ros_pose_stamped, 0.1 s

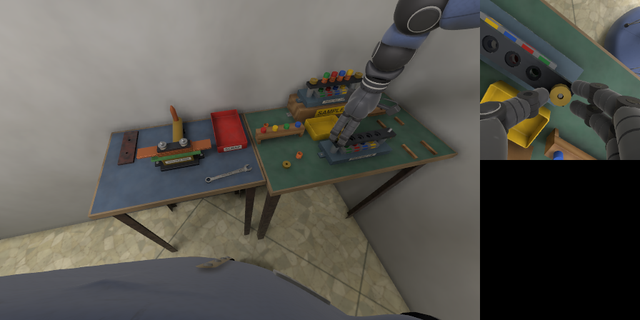R 640 -205 108, 0 -1 -100, -87 50 0, 29, tips 0 -26 177, 15 25 178, -15 25 178. Base. Camera 127 15 555, 57 16 -80, 27 -96 0
pose: {position: {x: 0.6404, y: -0.2050, z: 0.1081}, orientation: {x: 0.501, y: -0.866, z: 0.005, w: 0.004}}
gripper: {position: 0.0286}
thumb: {thumb_x: 0.0000, thumb_y: -0.0263, thumb_z: 0.1767}
index: {index_x: 0.0152, index_y: 0.0245, index_z: 0.1777}
middle: {middle_x: -0.0152, middle_y: 0.0250, middle_z: 0.1782}
base: {forward: 0.0000, left: 0.0000, turn_left: 0.000}

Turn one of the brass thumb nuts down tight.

pose: {position: {x: 0.6405, y: -0.2041, z: 0.1079}, orientation: {x: 0.663, y: -0.749, z: 0.005, w: 0.003}}
gripper: {position: 0.0281}
thumb: {thumb_x: 0.0000, thumb_y: -0.0256, thumb_z: 0.1766}
index: {index_x: 0.0152, index_y: 0.0241, index_z: 0.1776}
middle: {middle_x: -0.0152, middle_y: 0.0246, middle_z: 0.1781}
